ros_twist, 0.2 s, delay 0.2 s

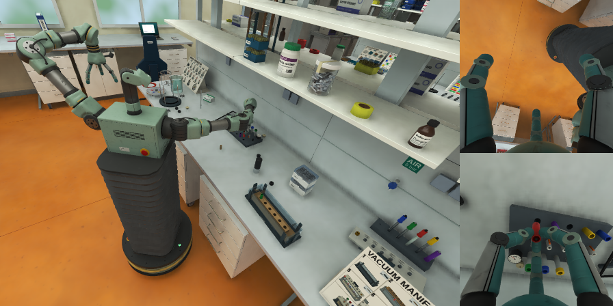R 507 -586 1003, 0 0 -100, 93 36 0, 10, tips 0 -13 146, 12 7 146, -11 6 146. L 320 320 1366, 0 0 -100, 0 -100 0, 142, tips 0 82 147, 71 -41 147, -71 -41 147. Base. Camera -842 -487 1903, 77 0 -64, 9 -99 11

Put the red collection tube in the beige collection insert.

right_twist: {linear: {x: -0.268, y: -0.024, z: 0.028}, angular: {x: -0.02, y: -0.01, z: -0.38}}
right_gripper: {position: 0.000}
right_thumb: {thumb_x: 0.000, thumb_y: 0.000, thumb_z: 0.000}
right_index: {index_x: 0.000, index_y: 0.000, index_z: 0.000}
right_middle: {middle_x: 0.000, middle_y: 0.000, middle_z: 0.000}
left_twist: {linear: {x: -0.003, y: -0.003, z: 0.001}, angular: {x: 0.00, y: 0.00, z: 0.00}}
left_gripper: {position: 0.142}
left_thumb: {thumb_x: 0.000, thumb_y: 0.000, thumb_z: 0.000}
left_index: {index_x: 0.000, index_y: 0.000, index_z: 0.000}
left_middle: {middle_x: 0.000, middle_y: 0.000, middle_z: 0.000}
cmd_vel: {linear: {x: 0.000, y: 0.000}, angular: {z: 0.00}}
